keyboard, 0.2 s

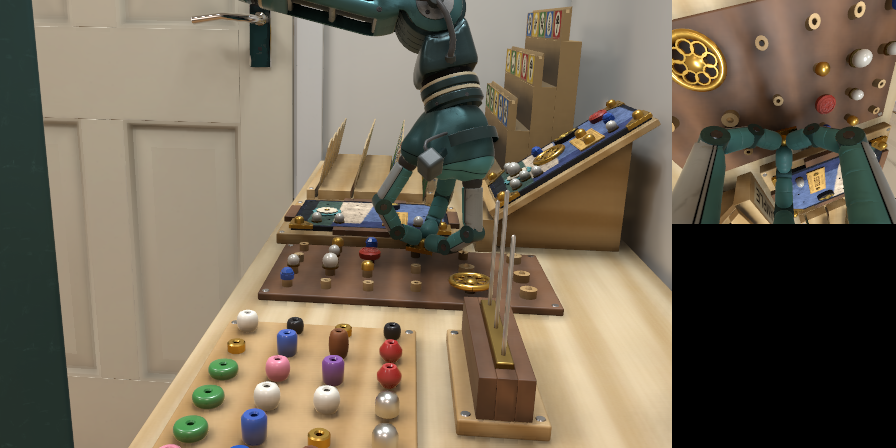R 98 233 746, -18 97 15, -62 -23 75, 7, tips 0 -12 135, 10 6 136, -9 5 136. Base. Camera 248, 0 27 96, 100 -2 0

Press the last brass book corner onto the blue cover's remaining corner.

> a2 r6 w4 k1 e6 x3
